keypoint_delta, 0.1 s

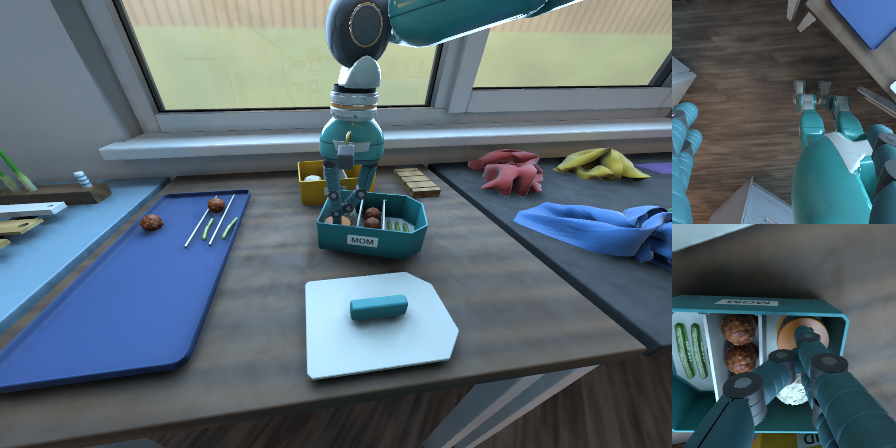R 20 203 324, -2 100 0, -99 -2 10, 0, tips 0 16 142, 12 16 157, -12 19 157. L -303 -156 -126, 0 100 0, 70 0 72, 126, tips 0 75 145, 12 -74 147, -12 -74 147. Base. Head -46 36. Camera 267, 0 58 81, 100 0 0

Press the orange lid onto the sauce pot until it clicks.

R500515501508498497508500497t500517484i500495499m500496499 L500499502500499500500499500 B500500500
